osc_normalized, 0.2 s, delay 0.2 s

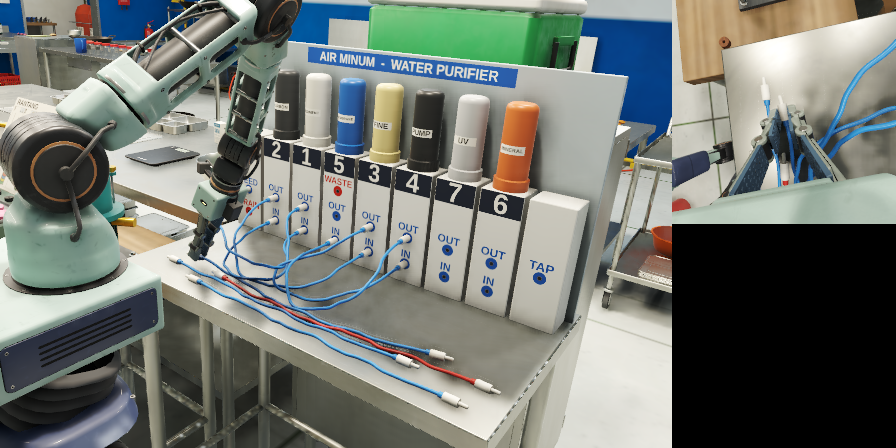R 451 242 39, -4 43 -90, 100 9 0, 13. Base. Camera -316 -682 563, 76 55 -36, 60 -80 5

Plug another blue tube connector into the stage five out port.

[0.125, -0.086, 0.228, -0.004, -0.004, -0.086, 0.99, 0.000, 0.000, 0.000]
